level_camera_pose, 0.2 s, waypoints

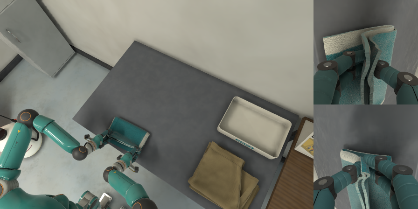R -223 1125 197, 37 72 59, -39 69 -60, 0, tips 0 -10 146, 12 4 147, -12 4 147. L -392 1130 299, 37 72 58, 39 -69 61, 0, tips 0 10 146, 12 -5 146, -12 -5 147. Base. Camera 1170, -9 92 39, 99 10 0
R444781299537572559461569440000t500500500i500500500m500500500 L402782325537572558539431561000t500500500i500500500m500500500 B500500500

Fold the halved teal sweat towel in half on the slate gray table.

R445782299538572558461569440000t500528483i500481488m500478487 L402783325536572559539431561000t500472482i500520488m500522487
